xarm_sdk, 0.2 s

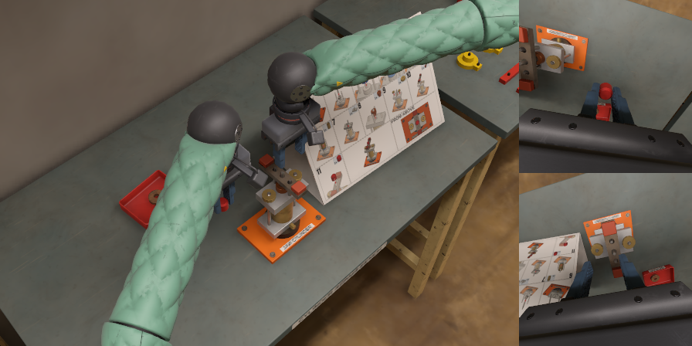R 703 -138 1109, 0 0 -100, 18 98 0, 44. L 734 35 1112, 0 1 -100, 17 99 1, 21. Base. Camera 256 504 2060, 39 -47 -79, -79 -62 -2
right.set_servo_cartesian([702.8, -137.9, 1108.6, 179.8, 0.0, 169.9])
right.set_gripper_position(344)
left.set_servo_cartesian([733.9, 34.7, 1112.5, 179.6, 0.2, 170.3])
left.set_gripper_position(161)
base.move(0.0, 0.0, 0.0)

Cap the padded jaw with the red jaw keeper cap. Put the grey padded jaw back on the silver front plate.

right.set_servo_cartesian([691.1, -178.0, 1114.7, 179.8, 0.0, 169.9])
left.set_servo_cartesian([728.1, -8.3, 1110.8, 179.5, 0.2, 170.3])
left.set_gripper_position(3)
base.move(0.0, 0.1, 0.0)
